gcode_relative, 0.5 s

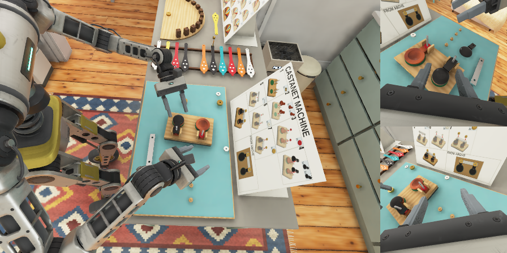R 489 -248 134, 75 33 -58, 40 -92 0, 73. L 470 -40 101, 13 -81 -57, -99 -16 0, 54. Base. Camera 367 -435 745, 18 44 -88, 97 -24 8

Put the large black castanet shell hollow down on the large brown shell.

T1 G91 G1 X-73.9 Y21.9 Z-46.7 A-0.9 B0.9 C11.6 S72.8
T2 G91 G1 X-12.3 Y94.0 Z33.0 A-0.3 B0.2 C5.5 S54.0
